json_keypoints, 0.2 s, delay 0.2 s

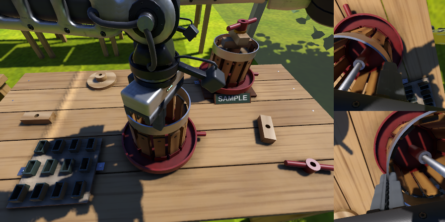R 473 4 188, -4 0 -100, -100 -1 4, 3. L 315 0 201, 0 0 -100, -83 55 0, 0. Base. Head -3 49. Camera 118 -5 466, 65 -4 -76, -6 -100 0
{"right": {"points": [477.7, 4.6, 308.3, 483.9, 4.2, 187.9, 461.4, 4.0, 188.9]}, "left": {"points": [314.9, 0.5, 320.6, 306.3, 6.0, 200.7, 322.9, -5.1, 200.6]}, "base": [0.0, 0.0, 0.000], "head": [-0.060, 0.857]}

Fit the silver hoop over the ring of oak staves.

{"right": {"points": [477.9, 4.4, 297.6, 481.9, 4.0, 177.2, 461.9, 3.9, 178.2]}, "left": {"points": [314.8, 1.3, 306.9, 306.4, 6.5, 186.9, 323.0, -4.6, 187.0]}, "base": [-0.2, 0.0, 0.000], "head": [-0.062, 0.856]}
